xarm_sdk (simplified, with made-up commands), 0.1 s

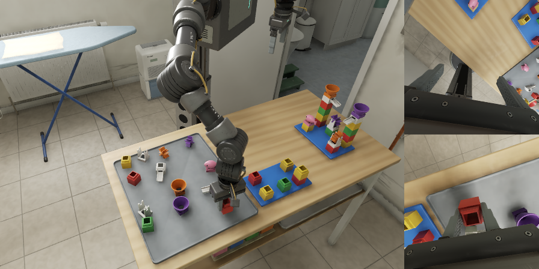R 423 -609 88, 0 0 -100, -57 -82 0, 37. L 315 -12 412, 0 0 -100, 0 -100 0, 110. Base. Camera 656 -1144 953, -39 62 -68, 85 53 1
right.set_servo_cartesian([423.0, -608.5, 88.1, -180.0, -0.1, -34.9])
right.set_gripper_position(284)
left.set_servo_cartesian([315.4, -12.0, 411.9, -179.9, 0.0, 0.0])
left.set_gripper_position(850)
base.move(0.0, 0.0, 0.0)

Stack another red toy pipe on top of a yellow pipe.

right.set_servo_cartesian([453.7, -553.4, 98.4, -180.0, 0.1, -33.5])
right.set_gripper_position(207)
left.set_servo_cartesian([316.8, -11.6, 411.5, -180.0, 0.0, 0.0])
